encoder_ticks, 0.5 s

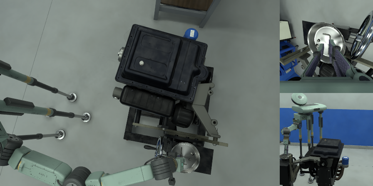R joints -29 90 -65 47 -118 82 109, 725 618 937, 29 37 -88, -52 -71 -47, 14. Torso joints 619. Camera 476 552 1885, -14 9 -99, 56 83 0
1715,3072,1306,2587,708,2977,3292,14,619

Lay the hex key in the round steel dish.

1872,3090,1289,2918,682,2992,3224,72,619
